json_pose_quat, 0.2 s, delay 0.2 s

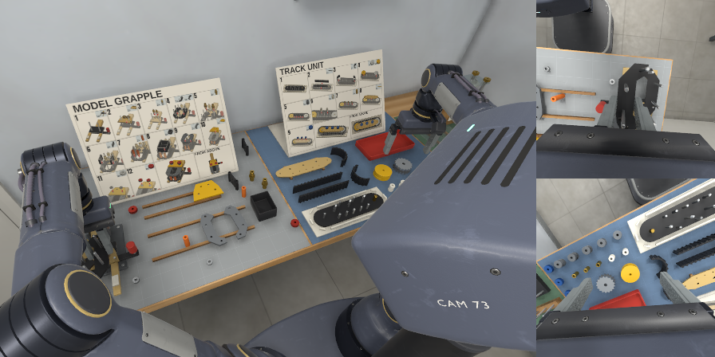R 410 -453 162, 0 0 -100, 34 94 0, 110. L 407 385 139, -21 0 -98, 0 100 0, 27. Base. Camera -43 204 749, 61 -29 -73, -39 -92 4
{"right": {"position": [0.410, -0.453, 0.162], "rotation": [0.000, 0.174, 0.985, 0.001], "gripper": 0.110}, "left": {"position": [0.407, 0.385, 0.139], "rotation": [0.103, -0.002, -0.995, 0.001], "gripper": 0.027}, "base": [0.000, 0.000, 0.000]}

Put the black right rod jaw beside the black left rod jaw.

{"right": {"rotation": [0.001, 0.174, 0.985, 0.002]}, "left": {"position": [0.407, 0.386, 0.133], "gripper": 0.000}}
